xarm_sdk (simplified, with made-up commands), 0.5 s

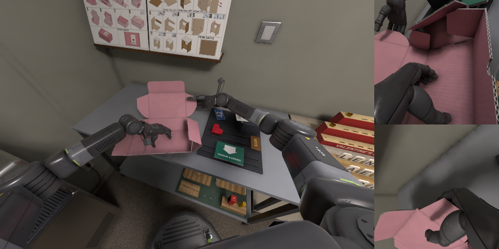R 704 -168 936, 36 93 -9, 69 -33 -64, 50, tips 15 14 124, 21 80 125, 4 79 125, -12 80 121, -28 82 109. L 513 30 817, 1 -1 -100, -44 90 -2, 80, tips 15 1 124, 21 -94 125, 4 -95 125, -13 -95 122, -27 -95 107. Base. Head -12 44. Camera 92 -17 1381, 67 -15 -73, -21 -98 1
right.set_servo_cartesian([703.9, -167.9, 936.1, -98.1, -49.6, -15.0])
right.set_gripper_position(441)
right.move_thumb(15.3, 14.5, 124.2)
right.move_index(20.8, 79.6, 125.2)
right.move_middle(3.8, 79.1, 125.0)
right.move_ring(-12.2, 79.9, 121.4)
right.move_little(-27.5, 81.9, 109.1)
left.set_servo_cartesian([512.7, 30.5, 816.8, -179.1, 0.2, -153.6])
left.set_gripper_position(710)
left.move_thumb(15.1, 0.7, 123.9)
left.move_index(21.2, -94.0, 125.2)
left.move_middle(3.9, -95.0, 125.3)
left.move_ring(-12.8, -94.9, 121.8)
left.move_little(-27.5, -95.3, 106.9)
base.move(0.0, 0.0, 0.0)
head.move(-11.9, 44.5)

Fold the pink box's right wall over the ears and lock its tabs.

right.set_servo_cartesian([640.9, -157.9, 985.3, -117.6, -60.5, 13.6])
right.set_gripper_position(444)
right.move_thumb(15.4, 14.2, 124.2)
right.move_index(20.9, 79.6, 125.1)
right.move_middle(3.9, 79.4, 124.9)
right.move_ring(-12.2, 79.7, 121.4)
right.move_little(-27.3, 81.9, 109.2)
left.set_servo_cartesian([511.7, 31.1, 812.1, -179.8, 0.0, -153.6])
left.set_gripper_position(724)
left.move_thumb(15.1, 0.6, 123.8)
left.move_index(21.2, -93.4, 125.1)
left.move_middle(3.5, -98.7, 126.0)
left.move_ring(-12.8, -95.1, 121.8)
left.move_little(-27.7, -95.8, 106.5)
base.move(0.2, 0.1, 0.0)
